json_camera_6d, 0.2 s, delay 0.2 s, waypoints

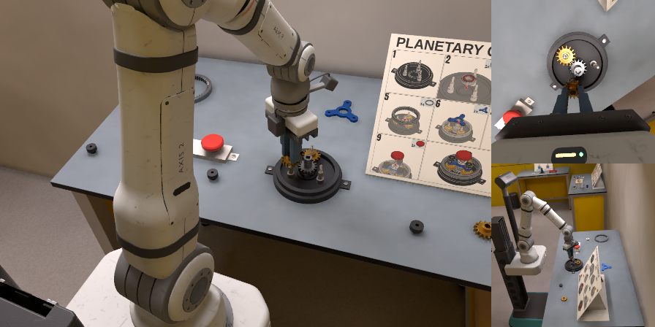R 95 -21 904, 8 71 70, 54 56 -63, 18. Camera 710, -7 -71 -70
{"arm": {"position": [0.095, -0.021, 0.904], "rotation": [0.841, -0.423, 0.338, 0.536, 0.562, -0.630], "gripper": 0.018}}

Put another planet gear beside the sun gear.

{"arm": {"position": [0.096, -0.009, 0.917], "rotation": [0.841, -0.423, 0.337, 0.536, 0.562, -0.630], "gripper": 0.008}}
